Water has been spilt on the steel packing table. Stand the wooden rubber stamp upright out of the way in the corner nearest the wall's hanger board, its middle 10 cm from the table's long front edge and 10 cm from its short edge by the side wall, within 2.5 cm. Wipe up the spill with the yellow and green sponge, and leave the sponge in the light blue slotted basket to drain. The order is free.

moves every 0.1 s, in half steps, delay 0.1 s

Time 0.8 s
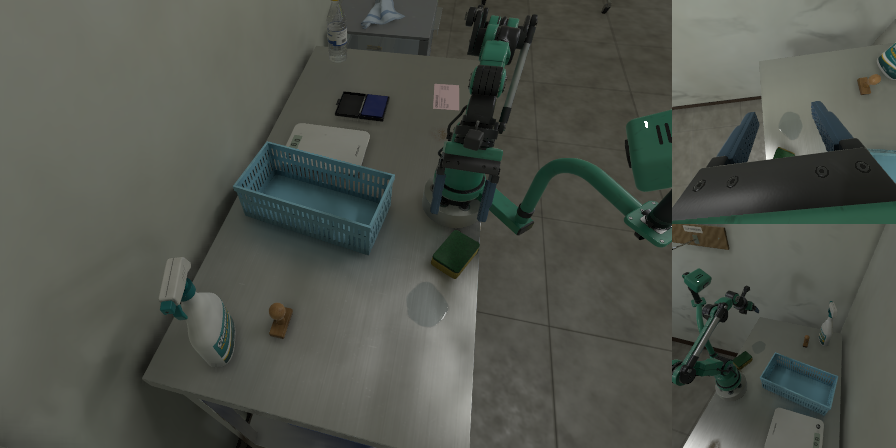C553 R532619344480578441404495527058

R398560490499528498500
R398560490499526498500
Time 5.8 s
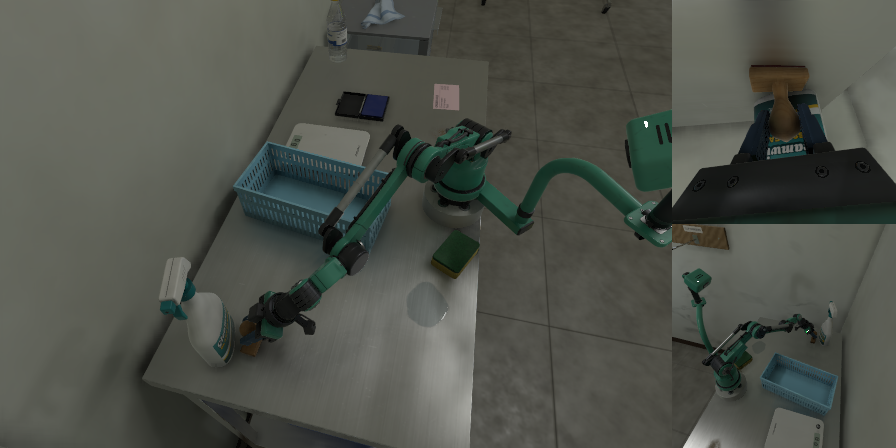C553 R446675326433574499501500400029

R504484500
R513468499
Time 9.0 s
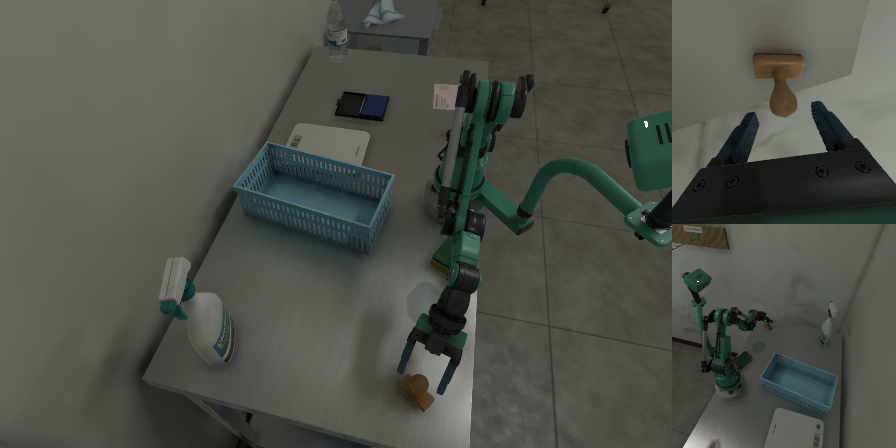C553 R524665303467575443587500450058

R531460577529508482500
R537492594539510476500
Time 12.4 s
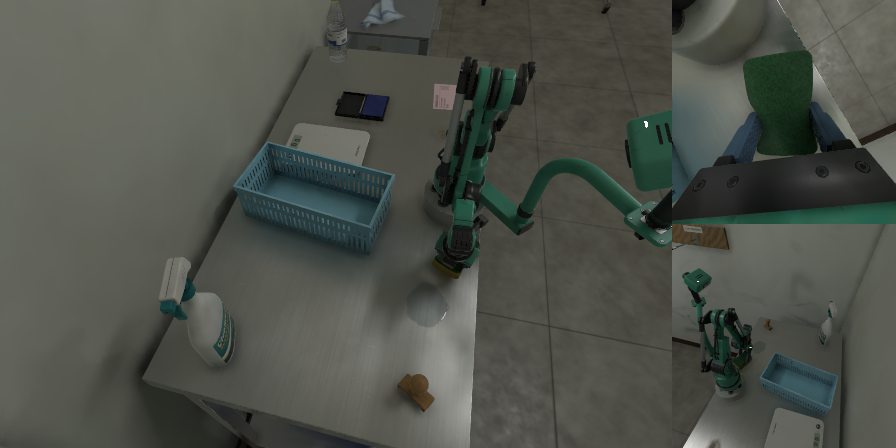C553 R552683370517591538582508443050

R499472498498496501500
R497462488497478502500
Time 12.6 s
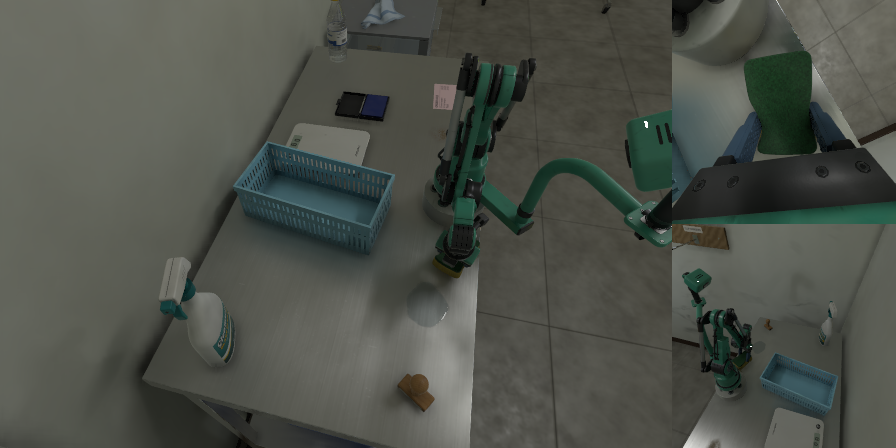C553 R552682370517591538582508444050

R497462476496456500500
R495474465494438499500
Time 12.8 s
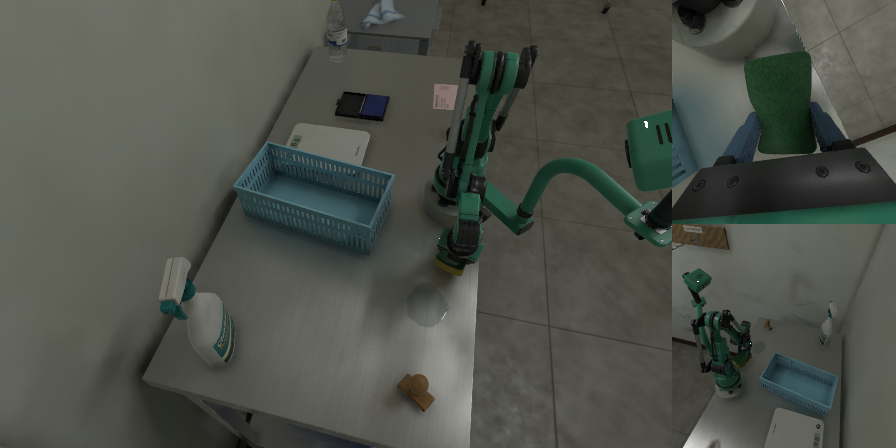C553 R552676367510592538590508457050

R495488458493428500500
R495498454496420500500
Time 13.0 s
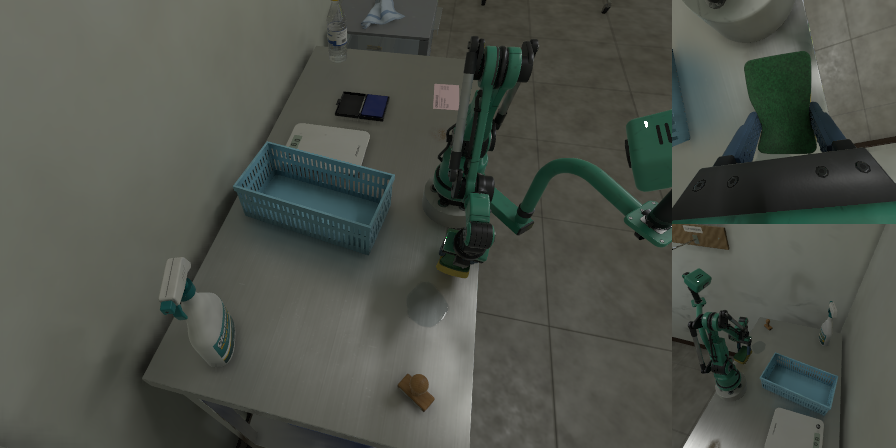C553 R551675363501593537598507481050

R495504454498420501500
R494506452501420502500
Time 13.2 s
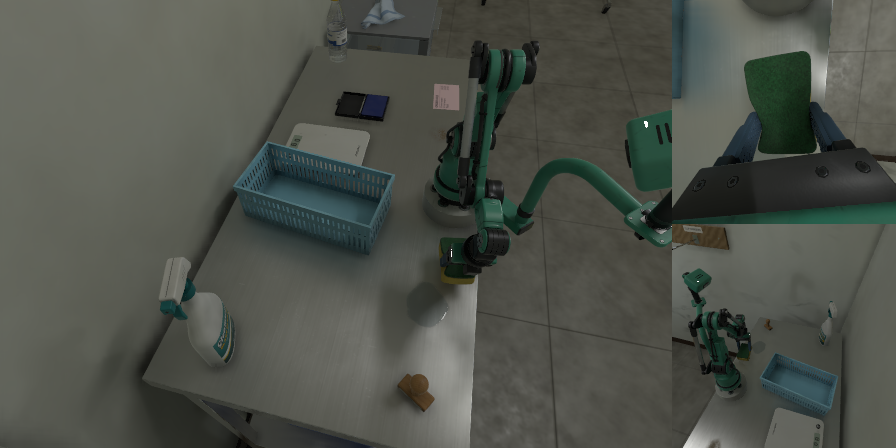C553 R551675359492593536600507503050

R494508452502424503500
R496516455505430504500
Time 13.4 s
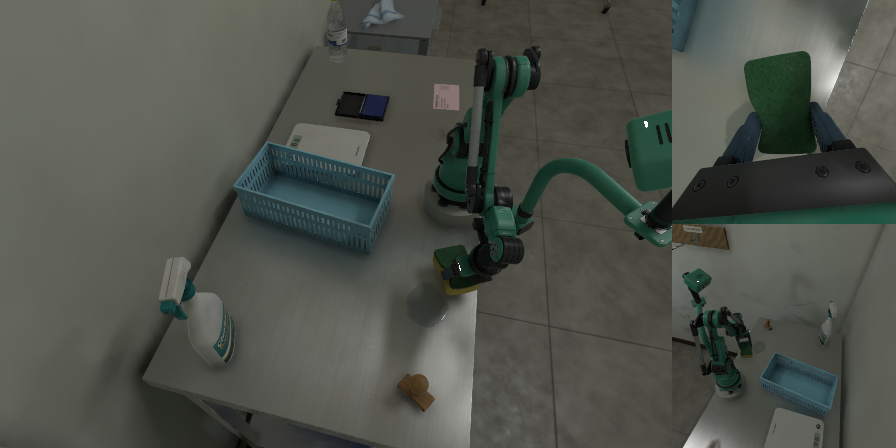C553 R550676353479592531592508538050

R496524463505442504500
R495536473504460502500
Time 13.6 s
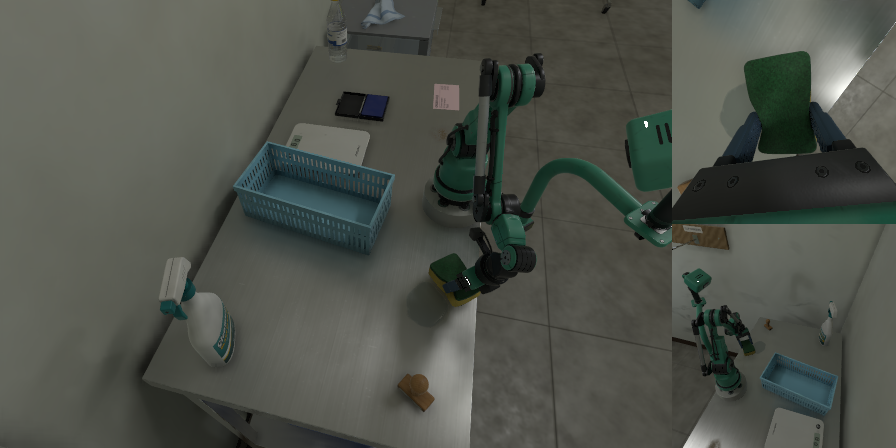C553 R550678349472592529584509553050

R492540479501480502500
R477528474500492500500
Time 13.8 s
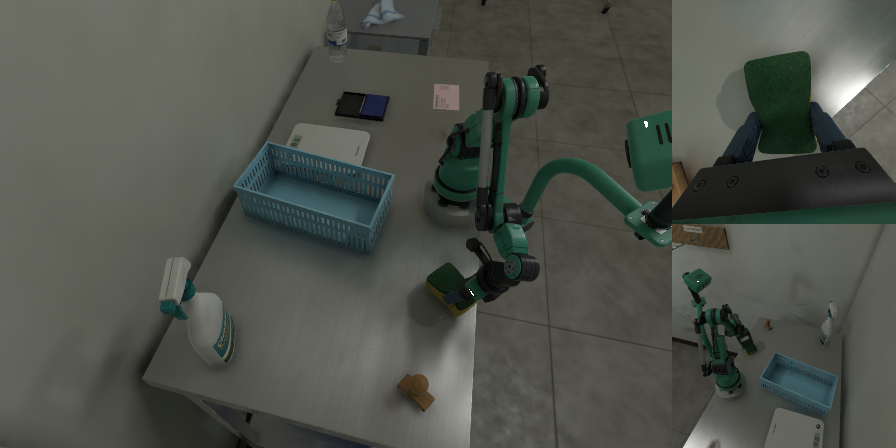C553 R549683346468591526576509564050

R459510464500498500500
R448504457
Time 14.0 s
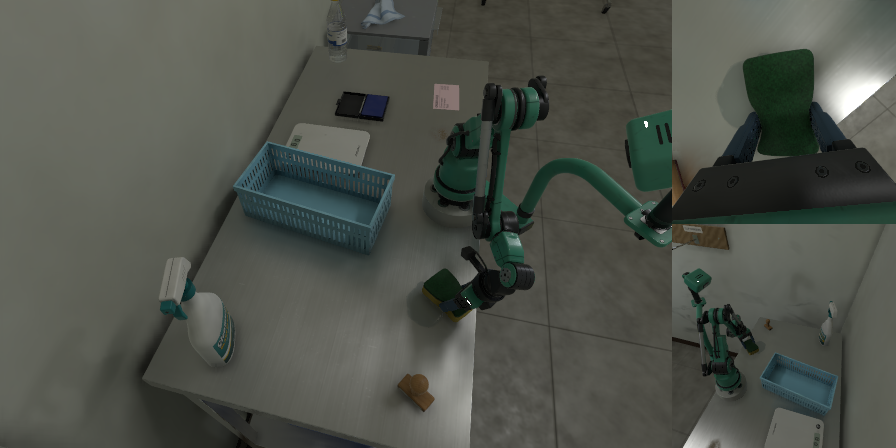C553 R546684344468591526575508565050

R445502454
R443502450
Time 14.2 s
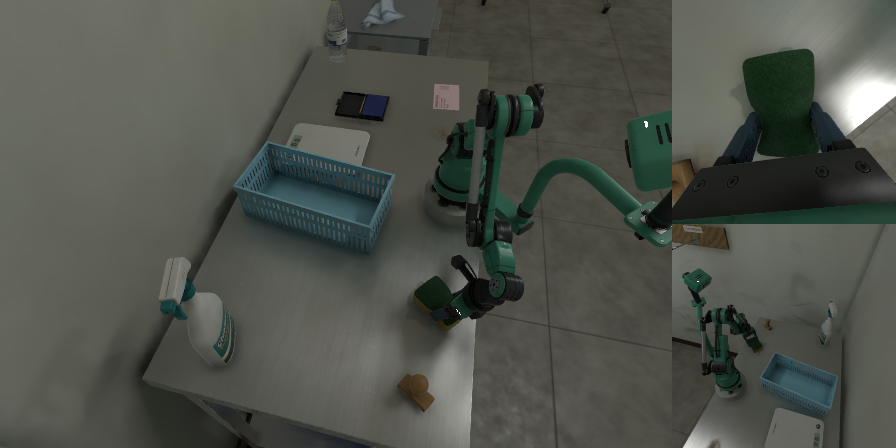C553 R539684338468591526575508565050

R442502456
R443502481
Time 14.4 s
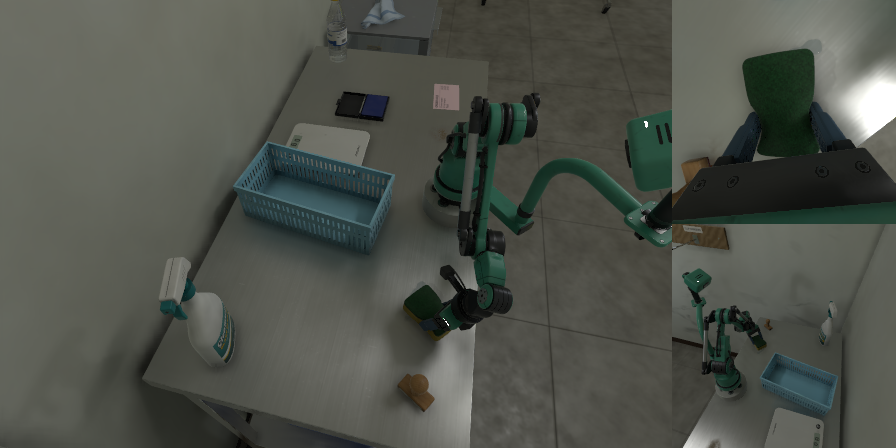C553 R533684333468591526575508565050

R454502510
R485500533
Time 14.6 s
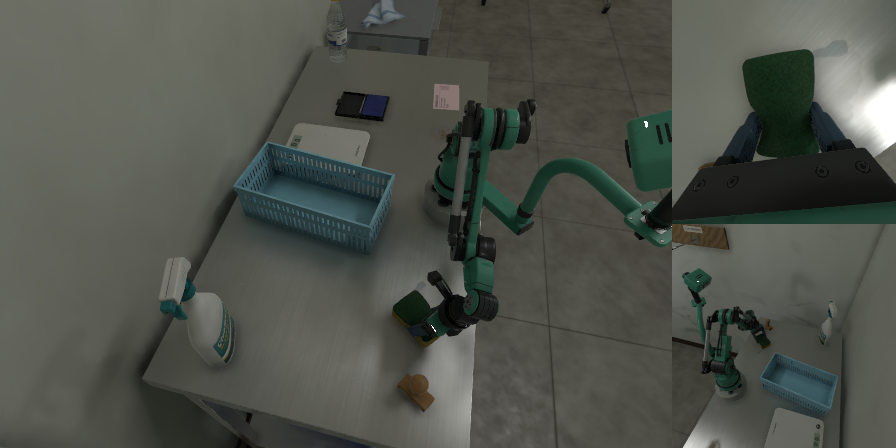C553 R528684334468591526575508565050

R518500548
R542502552
